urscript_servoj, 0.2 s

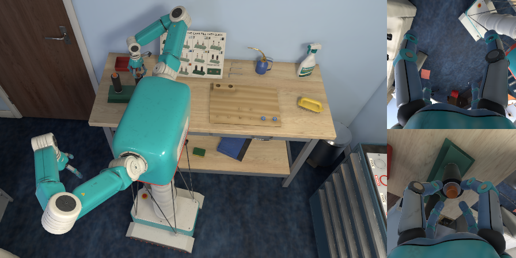R joints 52 115 -72 132 95 -62 -59, 266 -465 204, 0 0 -100, -1 100 0, 45, tips 0 -29 123, 29 0 122, 0 29 122, -29 0 122. L joints 149 90 -129 133 -57 80 -35, 292 307 393, 0 1 -100, 1 -100 -1, 126, tips 0 73 123, 73 0 123, 0 -73 123, -73 0 123. Torso joints 598. Base. Camera -322 747 1552, 11 -55 -83, -97 -23 3
servoj([0.9040, 1.9986, -1.2594, 2.3104, 1.6596, -1.0852, -1.0306]) # right
rq_move(164) # right
set_thumb([0.000, -0.029, 0.123]) # right
set_index([0.029, 0.000, 0.122]) # right
set_middle([0.000, 0.029, 0.122]) # right
set_ring([-0.029, 0.000, 0.122]) # right
servoj([2.6084, 1.5752, -2.2447, 2.3169, -0.9874, 1.3982, -0.6111]) # left
rq_move(0) # left
set_thumb([0.000, 0.073, 0.123]) # left
set_index([0.073, 0.000, 0.123]) # left
set_middle([0.000, -0.073, 0.123]) # left
set_ring([-0.073, 0.000, 0.123]) # left
set_torso([0.598])
set_base([0.000, 0.000, 0.0000])

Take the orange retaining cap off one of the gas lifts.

servoj([0.8887, 1.9827, -1.2696, 2.3068, 1.6329, -1.0674, -1.0170]) # right
rq_move(198) # right
set_thumb([0.000, -0.023, 0.122]) # right
set_index([0.022, 0.000, 0.121]) # right
set_middle([0.000, 0.022, 0.121]) # right
set_ring([-0.022, 0.000, 0.121]) # right
servoj([2.6089, 1.5767, -2.2449, 2.3176, -0.9879, 1.3990, -0.6110]) # left
set_base([0.000, 0.000, -0.0005])
